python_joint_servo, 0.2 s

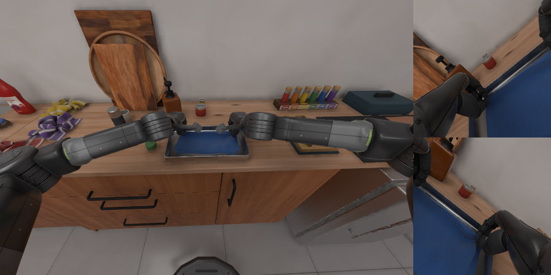R joints 104 40 -101 110 -142 63 -100, 592 -111 31, 31 3 -95, 94 11 31, 0, tips 17 38 123, 22 52 124, 7 48 126, -10 43 56, -22 42 51. L joints 86 37 -78 110 32 -76 70, 594 102 31, 31 -2 -95, -95 7 -31, 0, tips 19 -40 122, 23 -53 124, 5 -42 123, -10 -43 56, -22 -42 51. Torso joints 205. Base. Head 0 36. Camera 147 0 413, 73 0 -68, 0 -100 0
right.servo_j([1.822, 0.697, -1.758, 1.923, -2.477, 1.108, -1.739])
right.gripper.move(0.000)
right.move_thumb(0.017, 0.038, 0.123)
right.move_index(0.022, 0.052, 0.124)
right.move_middle(0.007, 0.048, 0.126)
right.move_ring(-0.010, 0.043, 0.056)
right.move_little(-0.022, 0.042, 0.051)
left.servo_j([1.501, 0.651, -1.359, 1.911, 0.556, -1.322, 1.218])
left.gripper.move(0.000)
left.move_thumb(0.019, -0.040, 0.122)
left.move_index(0.023, -0.053, 0.124)
left.move_middle(0.005, -0.042, 0.123)
left.move_ring(-0.010, -0.043, 0.056)
left.move_little(-0.022, -0.042, 0.051)
torso.move(0.205)
base.move(0.000, 0.000, 0.000)
head.move(-0.001, 0.620)

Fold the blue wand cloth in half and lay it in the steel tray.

right.servo_j([1.820, 0.698, -1.759, 1.924, -2.480, 1.108, -1.737])
right.move_thumb(0.017, 0.055, 0.117)
right.move_index(0.022, 0.047, 0.122)
right.move_middle(0.005, 0.041, 0.121)
right.move_ring(-0.010, 0.042, 0.058)
right.move_little(-0.021, 0.041, 0.051)
left.servo_j([1.499, 0.651, -1.360, 1.913, 0.554, -1.322, 1.219])
left.move_thumb(0.017, -0.052, 0.117)
left.move_index(0.022, -0.048, 0.122)
left.move_middle(0.005, -0.041, 0.120)
left.move_ring(-0.010, -0.042, 0.057)
left.move_little(-0.022, -0.042, 0.052)
head.move(0.001, 0.620)
